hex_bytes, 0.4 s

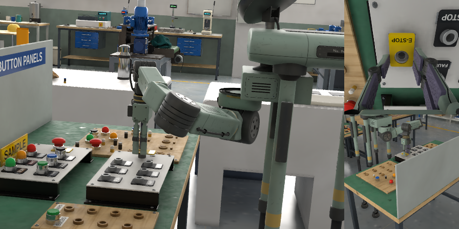R -75 460 1677, 0 100 0, -12 0 -99, 43. Base. Camera 532, 1 20 98, 100 -6 0

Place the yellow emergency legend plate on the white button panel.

80780586B800800800B7E800800800
